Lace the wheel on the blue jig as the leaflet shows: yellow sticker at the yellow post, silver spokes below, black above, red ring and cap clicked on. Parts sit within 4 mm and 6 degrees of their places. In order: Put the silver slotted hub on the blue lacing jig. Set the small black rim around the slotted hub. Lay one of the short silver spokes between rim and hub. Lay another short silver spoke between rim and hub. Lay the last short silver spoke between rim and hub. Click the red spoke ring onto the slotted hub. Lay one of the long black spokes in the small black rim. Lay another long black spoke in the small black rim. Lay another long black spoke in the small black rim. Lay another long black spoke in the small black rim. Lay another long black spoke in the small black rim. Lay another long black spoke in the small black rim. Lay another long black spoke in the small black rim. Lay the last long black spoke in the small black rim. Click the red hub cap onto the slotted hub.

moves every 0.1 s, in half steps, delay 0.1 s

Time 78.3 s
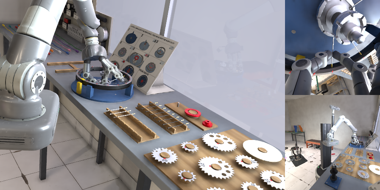C522 R467622569530590469594467496000t500488676i530606670m500509678r470611668e436504510

hold
Rt500503499m500494497r500502498
Rt500501500m500498499r500501499
Rt500499500m500501500r500501500
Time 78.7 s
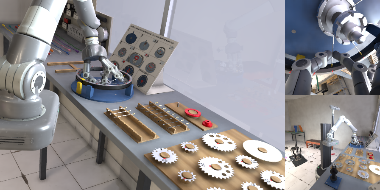C522 R467622569530590468595468496000t500488676i530606670m500509678r470609669e436504511

Rt500498500m500502500
Rt500496500m500503500
Rm500503500r500501499
Rt500498500i500503498m500503500r500502499
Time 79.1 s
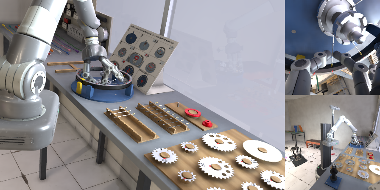C522 R467622569530590468595468496003t500485676i530606670m500511678r470610668e436504511

Ri500511493r500509494
R500498500i500512492r500511492
R500484500500496500500i500512492r500507494
R501466498502488501500i500509493r500506495
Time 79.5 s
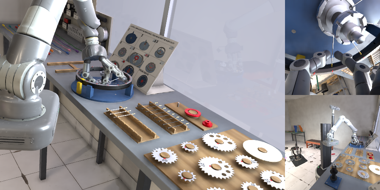C522 R467622569530590468595468496006t500484676i530617664m500514678r470619662e436504511

R502440496505466504500r500505496
R505422489508442506500i500503497
R517428466509426508500
R532450444507422509500r500501499
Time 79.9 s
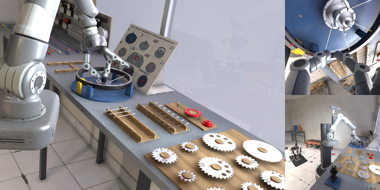C522 R468608568535592483592470526007t500484676i530624658m500514678r470623658e434496498

R541474435504430510500r500502498
R543490435504438510500
R542496437502444510500
R538498440501450509500
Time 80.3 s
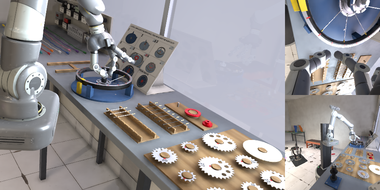C522 R477603555531595505568474569007t500484676i530624657m500514678r470623659e428488473

R536502446499454508500r500503497
R534504451499456506500
R536506452499456506500
R534510449497456507500
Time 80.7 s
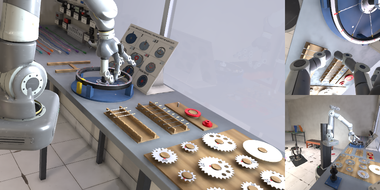C522 R484604543522596514541477588007t500484676i530624657m500514678r470623659e424486463

R534514451497456507500
R534516451497456507500
R534516451497456507500
R536520452495454507500
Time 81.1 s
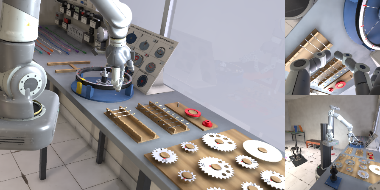C522 R491607532511598518510481598007t500484676i530624657m500514678r470622659e424486461

R536524450493450506500
R534528451493448506500
R532540455493442506500
R531552459491436505500
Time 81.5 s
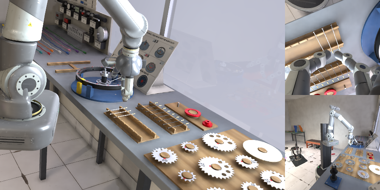C522 R499613521500599516472484595007t500484676i530624657m500514678r470622659e431487464

R521560472492446503500
R508562491496466500500
R500552500496484498500
R500534500
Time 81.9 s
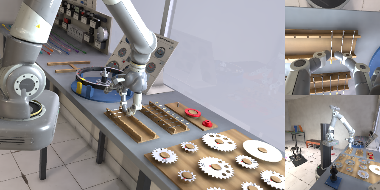C522 R502626517492599510442487581007t500484676i530624657m500514678r470622659e444490472

R501516498
hold
hold
hold
hold
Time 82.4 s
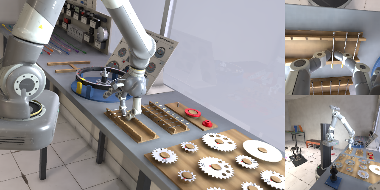C522 R502629516493599510442488580006t500484676i530624657m500514678r470622659e446491474

hold
R499500502
hold
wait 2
Rt500502500m500497500r500502498
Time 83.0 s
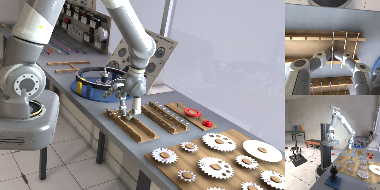C522 R502629517493599510442488580006t500484676i530624657m500514678r470622659e446491475

Rt500505500m500494500
hold
Rt500505500m500495500r500503497
Rt500501499m500496498
Rt500503498i500495505m500493496r500500499
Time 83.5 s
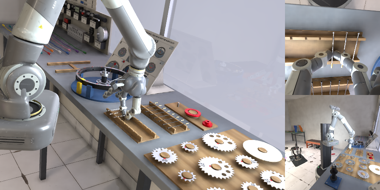C522 R502629517493599510442488580000t500488676i530624657m500510679r470621660e446491475

Ri500493506r500497502
Rt500505498i500493506m500493497r500496503
R500498500i500494505r500498501
R500488500i500498501r500501499
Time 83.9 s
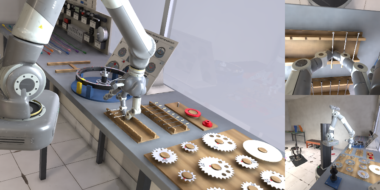C522 R502629517493599510442488580000t500488676i530615665m500509678r470613667e446491475

R500474500
R497452501499520502500r500503498
R497434503498550504500
R487436514499570506500
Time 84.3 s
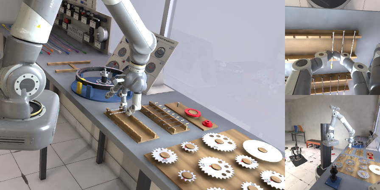C522 R502623517493599510447488584000t500488675i530609669m500509678r470611669e443490472

R476450531499576506500
R469464543499576506500
R464472548501572507500
R462476549502570505500
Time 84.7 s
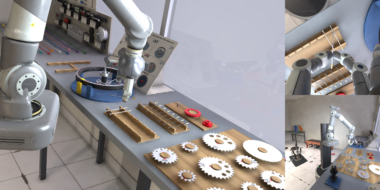C522 R498612523496599513500487599000t500488675i530609670m500509678r470613666e434487467

R462478549502568505500
R460480548505566504500
R462480549505566504500
R462484549505564504500
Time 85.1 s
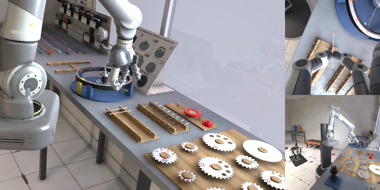C522 R489607534500599516550486585000t500488675i530609670m500509678r470613666e429487464

R464486548506562502500
R465488546506560502500
R465492546506560502500
R467496547504558502500
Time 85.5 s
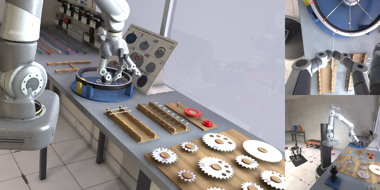C522 R481603545506598518584485552000t500488675i530609670m500509678r470613666e426486464

R467496547504558500500
R467496547504558500500
R465498546504556500500
R467502547504556500500
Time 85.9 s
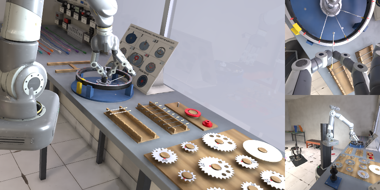C522 R474602555514598516598485509000t500488675i530609670m500509678r470613666e426487467

R467502547505558498500
R466500549505560498500
R464500550505560498500e502510551
R463504552503564497500e498514560
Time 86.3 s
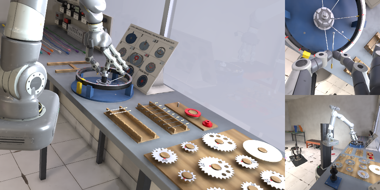C522 R467603565521597511593484466000t500488675i530609670m500509678r470613666e428488475

R461504557504568495500
R466514551509562489500
R471536531518542479500
R477550512521524476500
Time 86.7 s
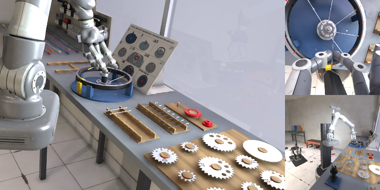C522 R459604577529596503564483425000t500488675i530609670m500509678r470614666e427491488

R484544502515510485500
R491534496507502494500
R497518497503502499500
hold
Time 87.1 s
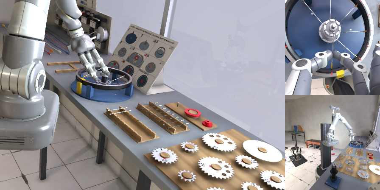C522 R456614579540591508553484417000t500488675i530609670m500509678r470614666e424493493

R501500498
hold
hold
hold
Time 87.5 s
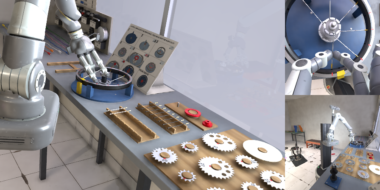C522 R456614578540591508553484416000t500488675i530609670m500509678r470614666e424493493

R496502498
R495506496497500501500
R493508495496500505500
R493506495493500510500
R495508496487500514500
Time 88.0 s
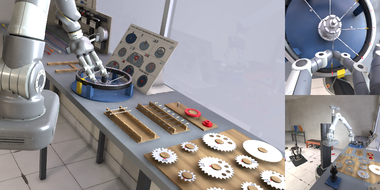C522 R455615578539592507553484417000t500488675i530609670m500509678r470614666e424493493

R496510498482500516500
R501510503477502518500
R505510504472502521500
R506512507472502521500
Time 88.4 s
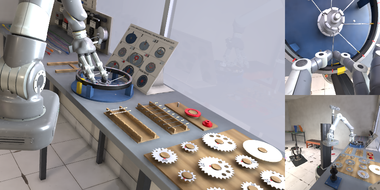C522 R454617577528596495554480419000t500488675i530609670m500509678r470614666e428496499

R504512506472500521500
R503510503472500521500
R503512503472500521500
R503512503475500518500
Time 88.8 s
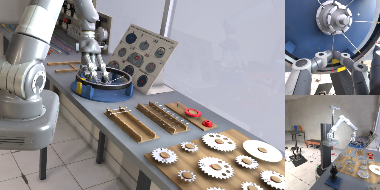C522 R454620578513596474558471424000t500488675i530609670m500509678r470614666e434504511

R501510503479498515500
R500506500486498513500
R503506499491500511500
R503504499495500507500
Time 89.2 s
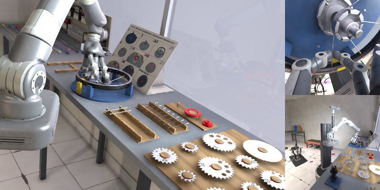C522 R454622578502591459563467429000t500488675i530609670m500509678r470614666e439512520

R500500500
hold
hold
Rt500503499i500504497m500495499
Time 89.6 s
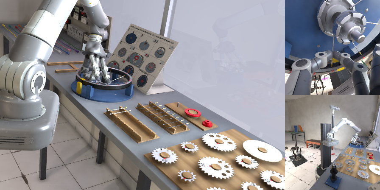C522 R454622578499590457564467430000t500488675i530609670m500509678r470614666e440514522

Rt500501500i500502499m500498500
Rt500499500i500501500m500501500
Rt500498500m500502499
Rt500497500m500503499
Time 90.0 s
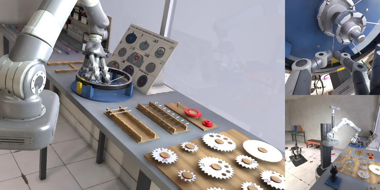C522 R454622578499590457564467430000t500487676i530609670m500510679r470614666e440514522

hold
Ri500503498m500503500r500501499
Ri500509494r500506495
R500498500i500511492m500501500
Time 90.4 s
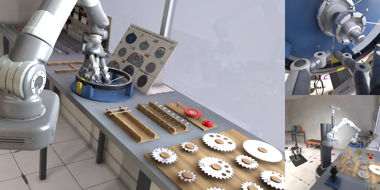C522 R454622578499590457564467430005t500485676i530608670m500513678r470613666e440514522

R500484500i500510492r500510492
R501462498i500509492r500509492
R503434493505502498500i500507494r500508493
R511416485512502497500
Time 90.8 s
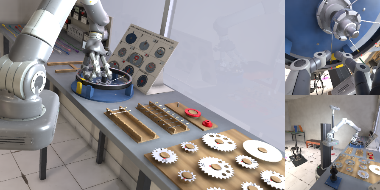C522 R454618578499590457564467430006t500485676i530620661m500514678r470620661e440512520

R536428452515502495500
R561454422515502495500r500504496
R575480406515502495500
R576496402514502497500r500504496
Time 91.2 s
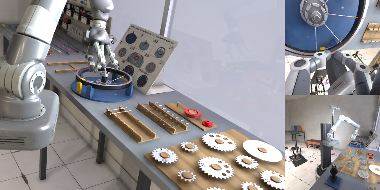C522 R462604568502594467561473426006t500485676i530625657m500514678r470622660e438500503

R576510402512502497500
R576520404513502495500
R572532407513502495500
R571540410513500495500
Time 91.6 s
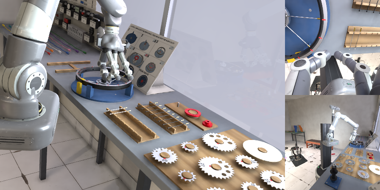C522 R479606547504597478560480422006t500485676i530624657m500514678r470622660e437492485

R561552424515500495500
R547564440512500497500
R526568465508500497500
R508566491505500498500
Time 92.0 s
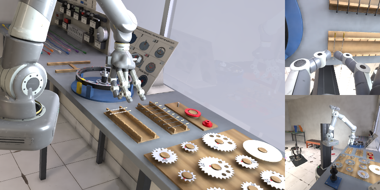C522 R492617530506599488559487421006t500485676i530624657m500514678r470622660e438490478

R500550500
R497532501
R499514502501500498500
hold
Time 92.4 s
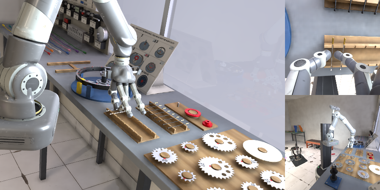C522 R493629529507599490559488420006t500485676i530624657m500514678r470622660e442492482

R500498500
hold
Rt500504500m500496500r500503497
Rt500505500m500495500
